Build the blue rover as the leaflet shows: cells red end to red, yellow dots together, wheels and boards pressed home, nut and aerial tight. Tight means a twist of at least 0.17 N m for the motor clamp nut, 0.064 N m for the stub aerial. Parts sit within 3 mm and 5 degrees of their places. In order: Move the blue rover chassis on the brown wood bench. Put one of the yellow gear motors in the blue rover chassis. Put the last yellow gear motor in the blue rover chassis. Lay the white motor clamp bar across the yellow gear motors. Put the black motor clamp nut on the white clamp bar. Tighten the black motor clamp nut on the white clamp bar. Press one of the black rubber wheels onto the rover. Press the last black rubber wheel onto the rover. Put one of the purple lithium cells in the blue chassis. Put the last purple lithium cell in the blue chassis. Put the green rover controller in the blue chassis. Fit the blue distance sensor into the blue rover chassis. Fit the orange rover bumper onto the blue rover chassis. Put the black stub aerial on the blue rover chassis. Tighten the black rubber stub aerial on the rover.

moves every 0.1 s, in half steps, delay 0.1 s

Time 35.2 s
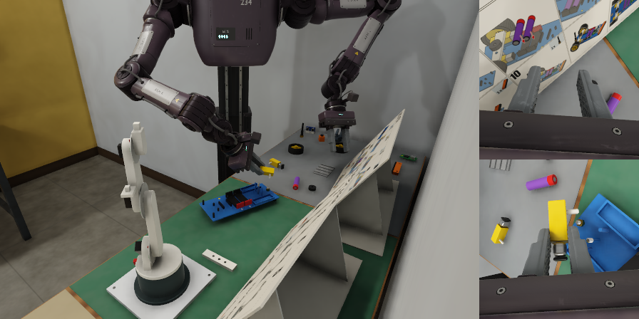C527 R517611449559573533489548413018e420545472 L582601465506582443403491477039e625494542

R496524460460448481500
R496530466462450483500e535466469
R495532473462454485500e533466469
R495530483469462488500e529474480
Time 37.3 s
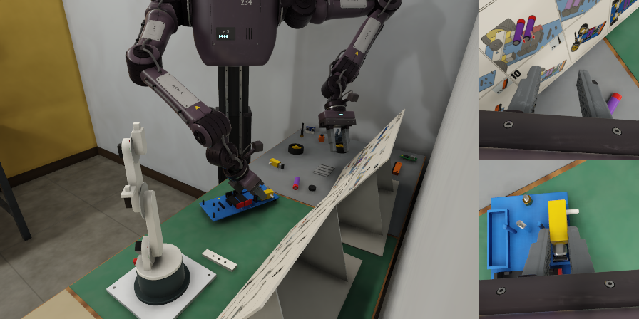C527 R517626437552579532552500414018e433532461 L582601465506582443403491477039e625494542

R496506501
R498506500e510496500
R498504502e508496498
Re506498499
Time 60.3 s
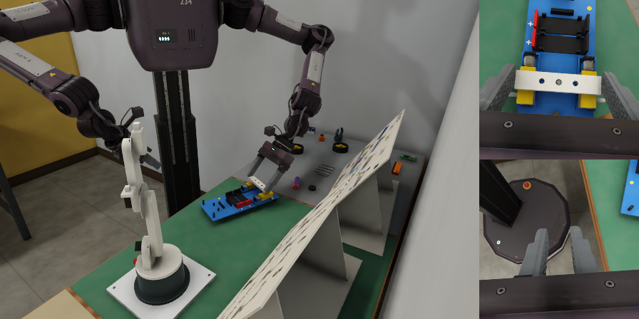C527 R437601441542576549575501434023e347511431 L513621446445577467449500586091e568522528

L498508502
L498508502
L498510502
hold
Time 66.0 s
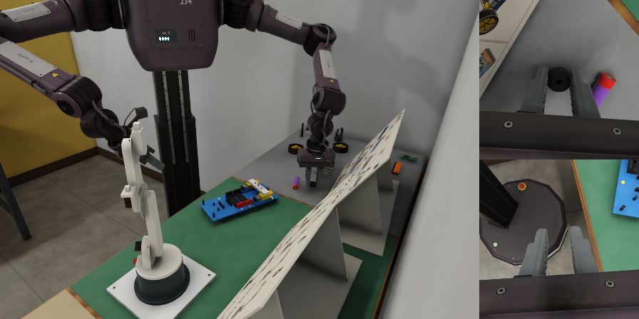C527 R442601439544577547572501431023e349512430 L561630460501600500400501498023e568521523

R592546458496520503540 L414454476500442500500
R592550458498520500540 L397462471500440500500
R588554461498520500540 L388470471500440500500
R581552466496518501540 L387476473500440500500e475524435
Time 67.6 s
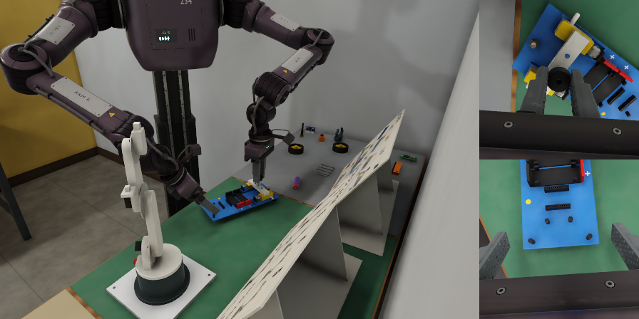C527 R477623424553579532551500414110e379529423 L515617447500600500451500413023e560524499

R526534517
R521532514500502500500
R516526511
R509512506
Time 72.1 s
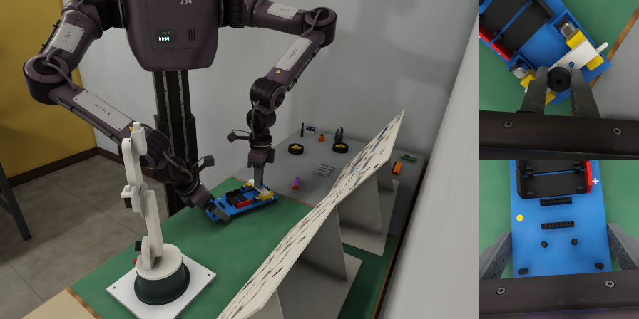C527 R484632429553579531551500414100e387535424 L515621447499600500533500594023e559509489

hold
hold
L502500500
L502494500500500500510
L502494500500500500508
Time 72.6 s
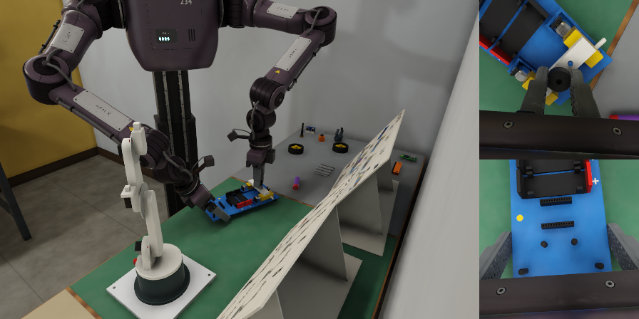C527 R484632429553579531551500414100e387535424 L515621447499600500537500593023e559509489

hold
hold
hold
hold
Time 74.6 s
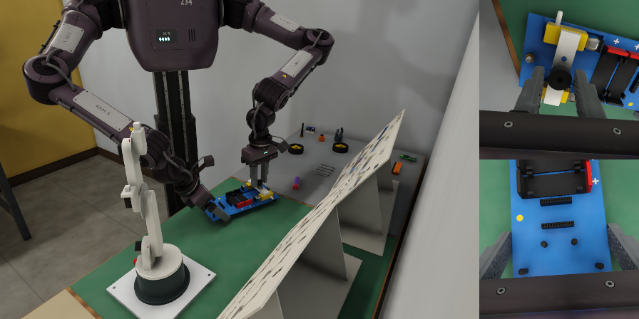C527 R484632429553579532551500414100e387535424 L515621447500600500430500428031e560524499

L498498502500392500500
L498500502500392500500
L498500502500392500500
L498498502500392500500e494514503
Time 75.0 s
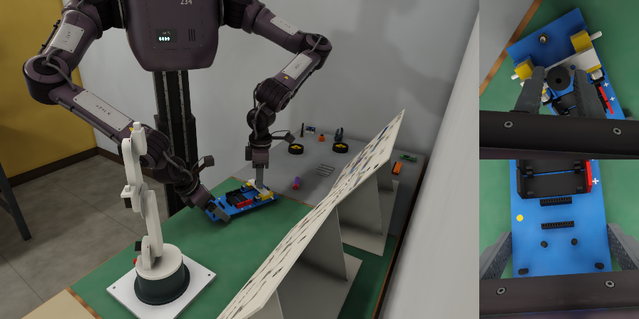C527 R484632429553579532551500414100e387535424 L515621447500600500507500400031e559528501

L498498502500392500500e497502496
L498500502500392500500e499498494
L498498502500392500500
L498498500500390500500e499498494
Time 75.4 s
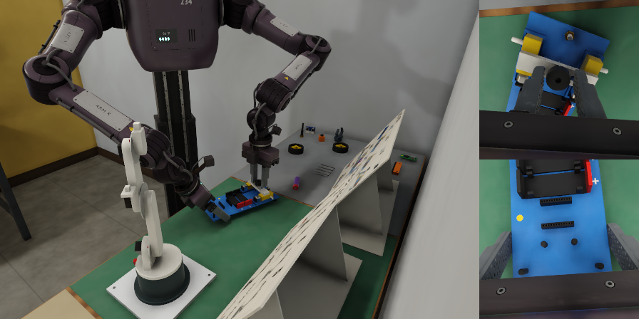C527 R484632429553579532551500414100e387535424 L515621447500600500578500438031e559529502

L498500502500390500500
L498498500500392500500e497500496
L498498502500392500500e499496496
L498498502500392500500
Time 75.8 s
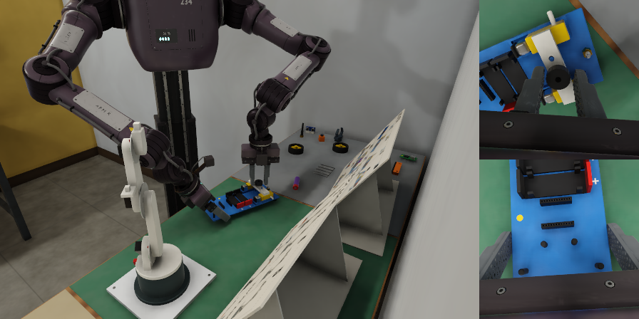C527 R484632429553579532551500414100e387535424 L515621447500600500599500517031e559530502

L498500502500398500487
L498500502500436500500
hold
hold
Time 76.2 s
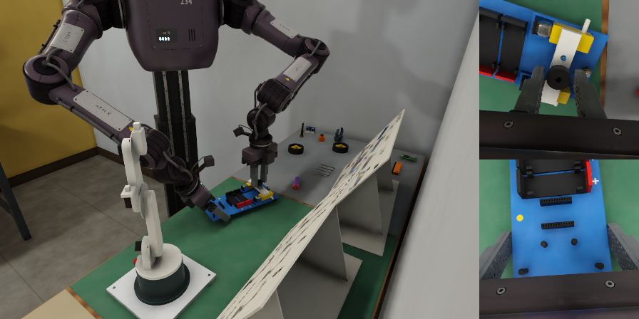C527 R484632429553579532551500414100e387535424 L515621447500600500572500569031e558531503

hold
hold
L500498502500500500500
L500498502500500500493
hold
L498498502500500500504
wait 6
L500498502500548500500
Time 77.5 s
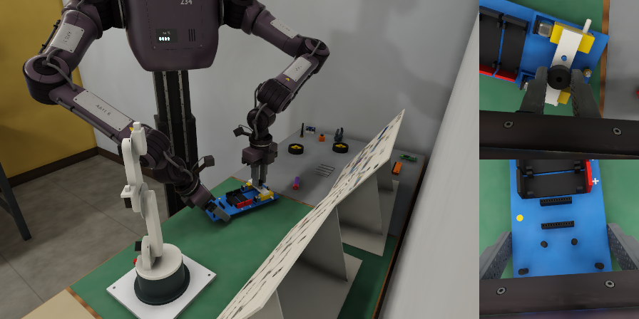C527 R484632429553579532551500414100e387535424 L515621447500600500572500569024e558531503

L500498502500598500500e503480485
L500498502500614500500
L500498502500616500500
L500498502500616500500
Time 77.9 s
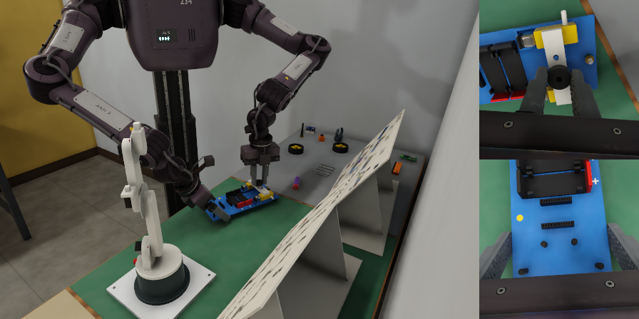C527 R484632429553579532551500414100e387535424 L515621447500600500598500518024e559528501

L500498502500614500500
L500498502500614500500e503478483
L500498502500616498500
L500498502500616498500
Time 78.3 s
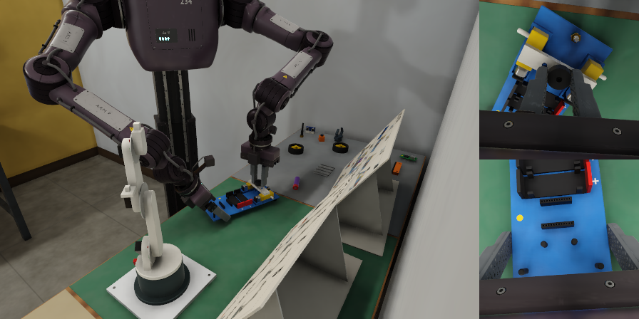C527 R485632429553579531551500414100e387535424 L515621447500600500576500435024e560524499

L500498502500614500500
L500498502500614500500e499476484
L500498502500614498500
L500498500500616498500
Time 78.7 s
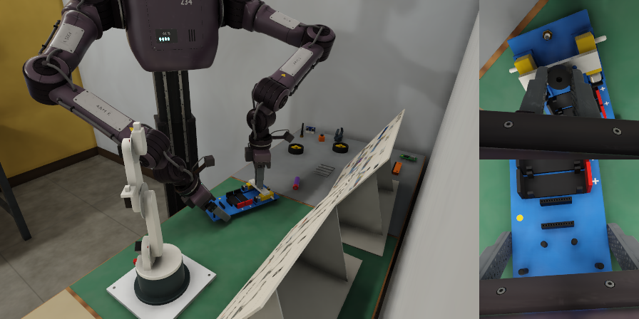C527 R485632429553579531551500414100e387535424 L515621447500600500498500400024e560520496

L498498502500616500500
L498498502498614500500e499474484
L498498502498616500500
L498498500500616500500
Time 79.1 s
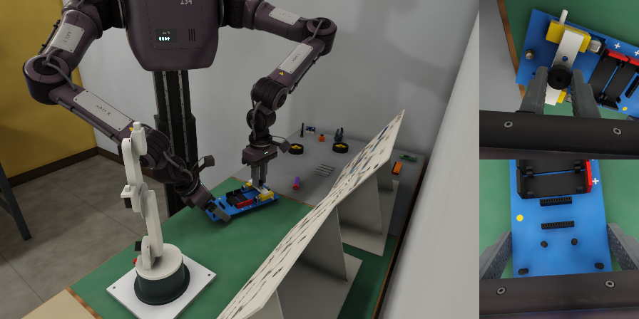C527 R485632429553579531551500414100e387535424 L515621447500600500422500438024e560515493

L498498500500614500500
L500498500498614500500
L500498502498616500500e492472481
L498498502500614500500
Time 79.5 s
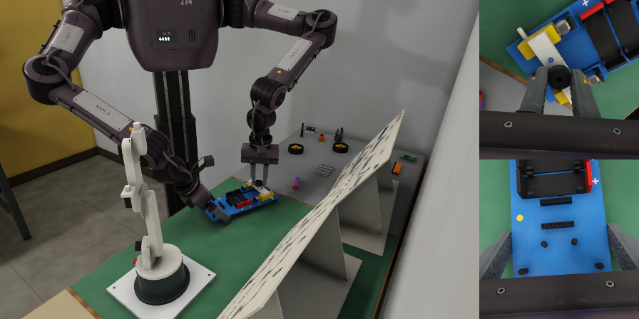C527 R484632428553579531550500414100e387535424 L515621447500600500402500522024e559510490

L498498502500606500500
L498498502500566500500
L498498502500522500500
hold
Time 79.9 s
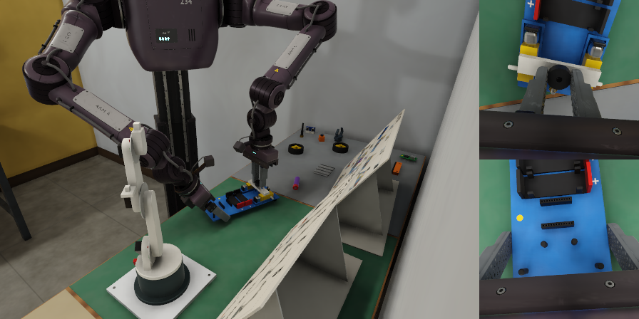C527 R484632429553579531551500414100e387535424 L515621447500600500441500581024e558505487

hold
L498498500500500500510
L498498500500500500508
hold
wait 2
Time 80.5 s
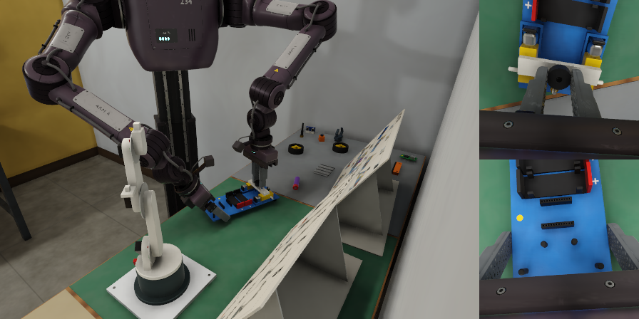C527 R484632429553579531551500414100e387535424 L515621447499600500442500582026e558505487

L500498502
L500498502500474500500
L498498502500428500500
L498500502500398500500
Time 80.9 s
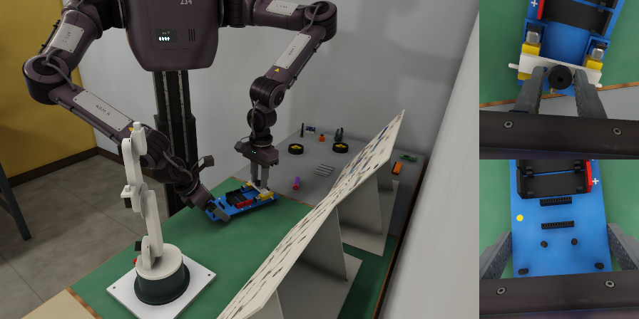C527 R484632429553579531551500414100e387535424 L515621447499600500430500571032e558505487

L500500502500388498500e504524511
L500498502500386498500
L498498500500386500500
L498500502500386500500
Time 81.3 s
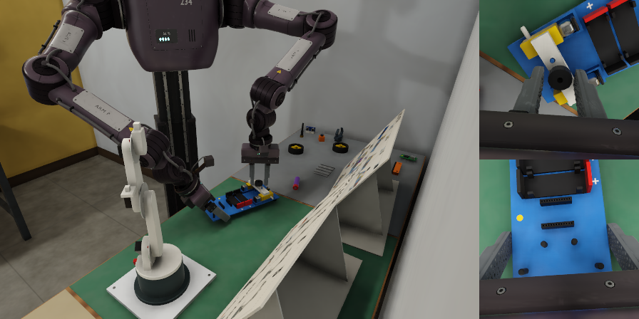C527 R484632429553579531551500414100e387535424 L515621447500600500400500494032e559511491

L500498502500388500500e500522510
L498498502500388500500
L498498502500386500500
L498500502500386500500
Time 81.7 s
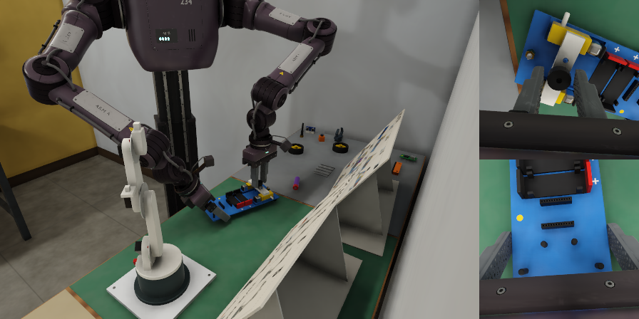C527 R484632429553579532551500414100e387535424 L515621447500600500441500420032e560516494

L498500502500388500500e497516505
L498498502500388500500
L498498500500386500500
L498500502500386500500
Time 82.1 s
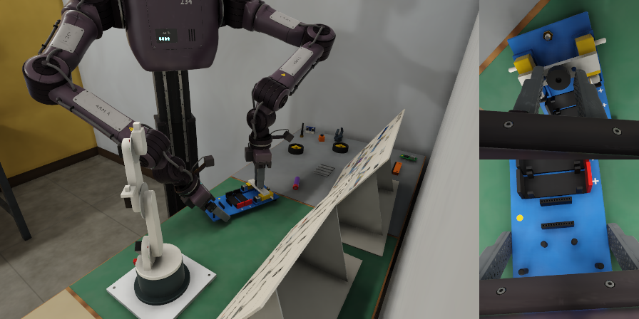C527 R484632429553579532551500414100e387535424 L515621447500600500523500403032e560521497

L498498502500388500500
L500498502500388500500e495516505
L498500502500386500500
L498500502500386500500
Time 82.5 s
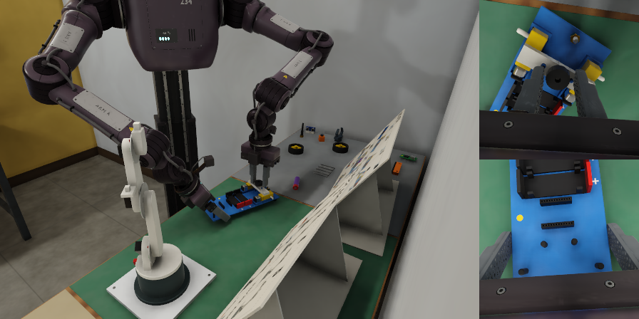C527 R484632429553579532551500414100e387535424 L515621447500600500589500455032e560525499

L498498500500386500500
L498498500500388500500e494514503
L498498502500388500500
L498498502500412500486
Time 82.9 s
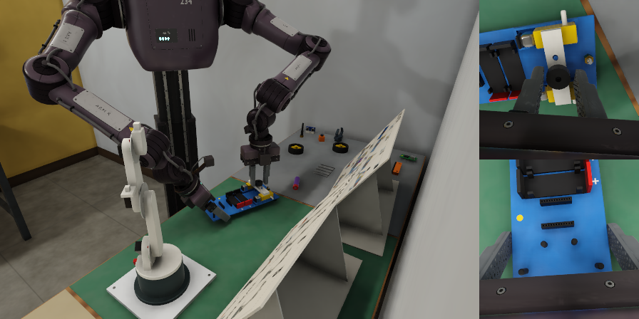C527 R484632429553579532551500414100e387535424 L515621447500600500592500539032e559529502

L498500502500458500500
hold
hold
hold
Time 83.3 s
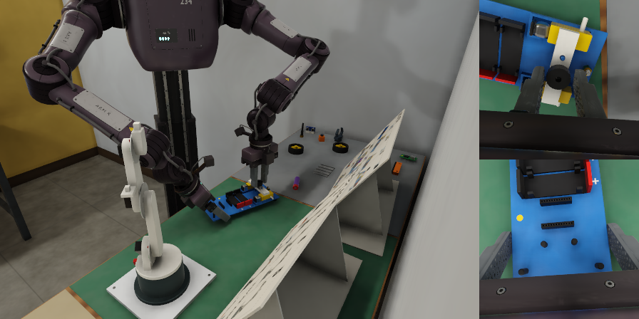C527 R484632429553579532551500414100e387535424 L515621447500600500576500564024e558531503

hold
hold
L500498502500500500494
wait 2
L498498502500550500500
L498498502500598500500
L498498502500612500500e503480483
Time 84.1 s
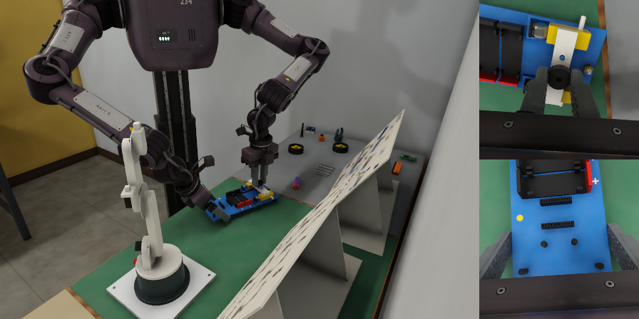C527 R484632429553579532551500414100e387535424 L515621447500600500586500552023e558531502

L500498502500614500500
L500498502500616500500
L500498502500616498500
L500498502500616498500e501478484
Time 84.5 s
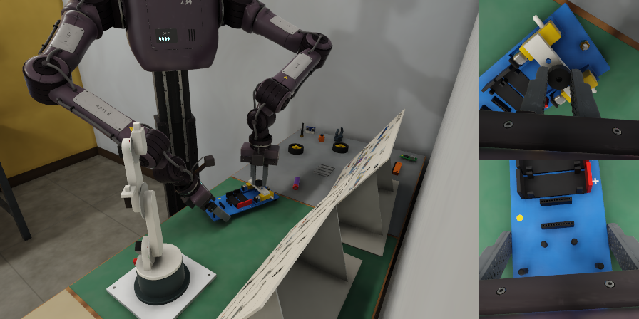C527 R485632429553579531551500414100e387535424 L515621447500600500595500467023e559527500

L500498502500614500500
L500498502500614500500
L498498502500616498500
L500498502500616498500e499478482
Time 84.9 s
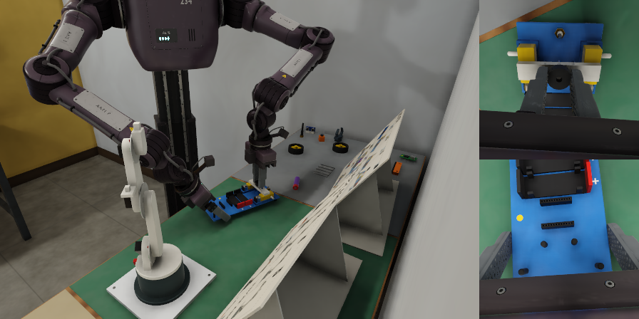C527 R485632429553579531551500414100e387535425 L515621447500600500535500406023e560522497

L500498502500614500500
L500498500500614500500
L500498502498614498500
L500498502498614500500e499472484
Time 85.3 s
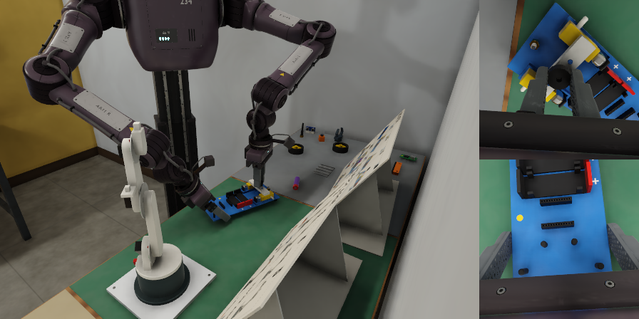C527 R485632429553579531550500414100e387535425 L515621447500600500450500414023e560518495

L498498502500616500500
L498498500500616500500
L498498500498614500500
L498498502498614500500
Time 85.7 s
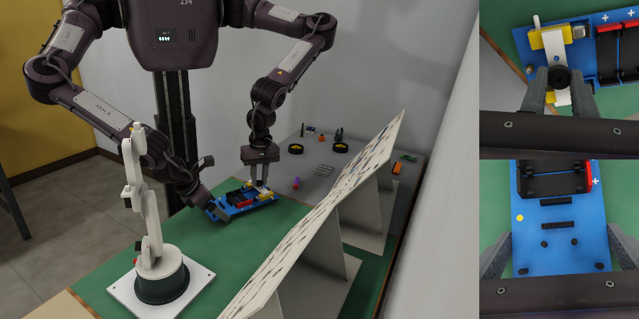C527 R484632428553579531550500414100e387535424 L515621447500600500401500484023e559512491

L498498502500616500500
L498498500500616500500e489468476
L498498500500606500500
L498498500500566500500
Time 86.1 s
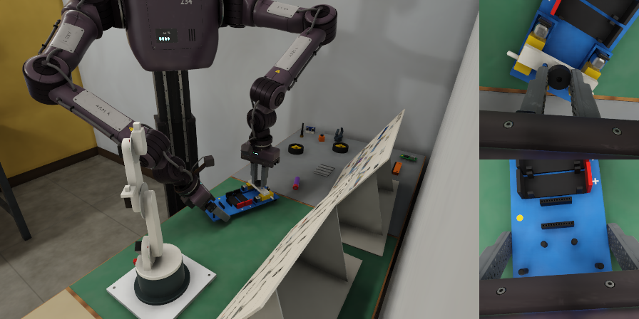C527 R484632429553579531551500414100e387535424 L515621447500600500425500566023e558506488

L498498502500522500500
hold
hold
L500498502500500500510
L500498502500500500508
